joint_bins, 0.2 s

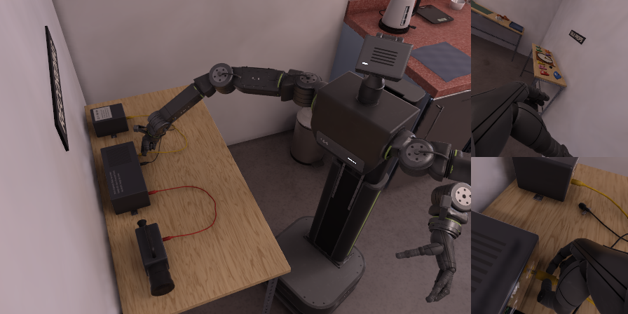R joints 84 64 -121 54 -93 44 -53, 531 -625 30, 54 18 -82, -36 -83 -42, 2, tips 14 28 90, 16 47 92, 6 38 52, -9 35 47, -18 35 43. L joints 56 113 -35 140 -125 61 -26, 436 400 425, 88 -29 -38, -25 -96 16, 81, tips 13 10 103, 18 -89 104, 3 -89 105, -11 -90 102, -24 -88 86. Torso joints 775. Base. Camera 978 399 1168, -47 -49 -73, -75 67 3

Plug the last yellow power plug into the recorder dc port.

128 127 128 127 129 128 127 0 129 139 119 130 119 118 128 128 129 128 129 129 128 128 129 128 128 128 128 128 128 128 255 128 128 128 128 128 128 128 128 128 128 128 128 128 128 128 128 128 128 128
